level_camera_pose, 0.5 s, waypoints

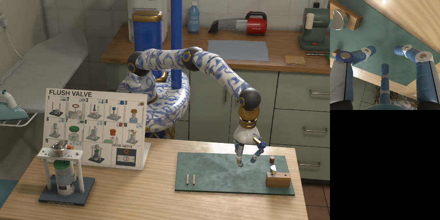R 280 986 1315, 0 100 -1, -100 1 6, 42, tips 0 -29 147, 25 15 147, -25 15 147. Base. Camera 1102, -1 51 86, 100 1 0
R570746579500600499400501506042t500500500i500500500m500500500 B500500500

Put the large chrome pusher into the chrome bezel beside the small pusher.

Rt500501500 B500562500
